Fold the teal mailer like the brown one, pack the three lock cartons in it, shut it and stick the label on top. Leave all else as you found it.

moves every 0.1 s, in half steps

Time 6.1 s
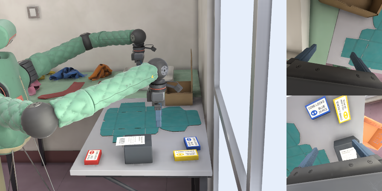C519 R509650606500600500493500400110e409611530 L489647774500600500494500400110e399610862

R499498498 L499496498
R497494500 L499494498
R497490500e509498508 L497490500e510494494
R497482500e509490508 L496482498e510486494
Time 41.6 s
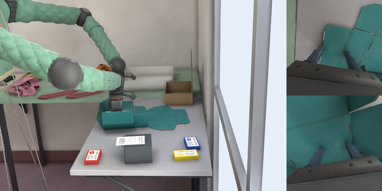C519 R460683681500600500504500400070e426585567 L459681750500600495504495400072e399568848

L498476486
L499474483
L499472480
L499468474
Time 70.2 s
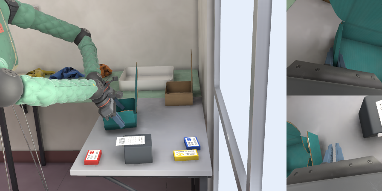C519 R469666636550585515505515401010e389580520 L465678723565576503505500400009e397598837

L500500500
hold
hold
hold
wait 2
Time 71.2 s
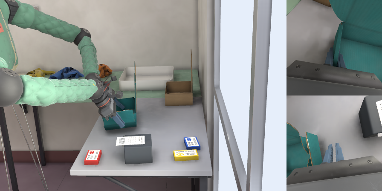C519 R469666636550585515505515401010e389580520 L465677723569572503505500400009e397599837

L500534503
L498538501
L497542503501500489500
L495542504
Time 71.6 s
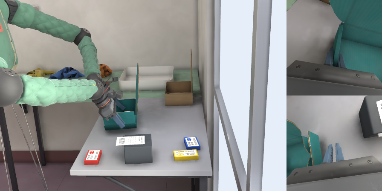C519 R470666636550585515505515401010e389580521 L466679723567574503505500400009e397598836

hold
hold
L495538504
hold
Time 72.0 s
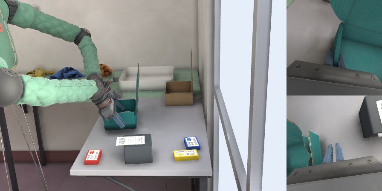C519 R470666636550585515505515401010e389580521 L466679722566575503504500400009e397598836

hold
L497542505
L497544505
R498498501 L498498501500500500500
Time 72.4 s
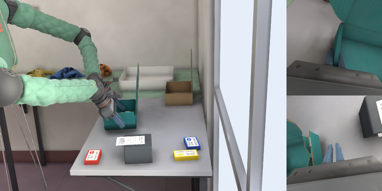C519 R469666636550585515505515401010e389580521 L466679722565576503504500400009e397598836

hold
L508496501
hold
hold
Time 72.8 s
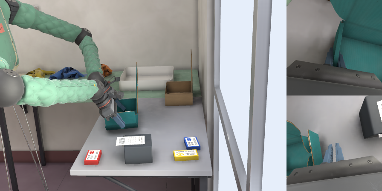C519 R470666636550585515505515401010e389580520 L466679722563577503504500400009e397598836

R501504520516502500530 L494512502
R507512539531502503540 L493522501
R504514549539500503540 L493524501
R498512551541500502530
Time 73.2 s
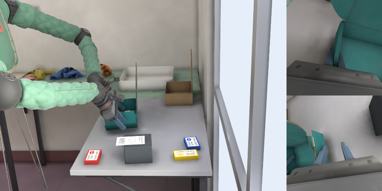C519 R470668643549582530504533406051e387584521 L466679722563577503504500400009e397598836

R497506549540500501500e491528505
R495502546537500500500
R495498544524498501500
R495498544511498501500
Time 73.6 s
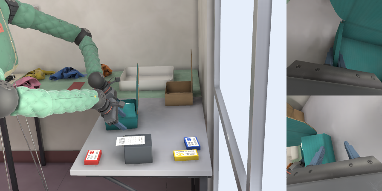C519 R470668652549571550503556417063e384589521 L466680722562579503504500400009e397598836

R494496552
R495498559500500500500
R495500562e536524540
R493500563
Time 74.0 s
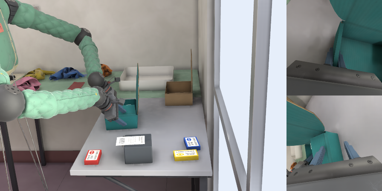C519 R470668660549570552503558419062e388594526 L466680723562579503505500400009e397598836

R494502558
R495502544
R498500523
hold
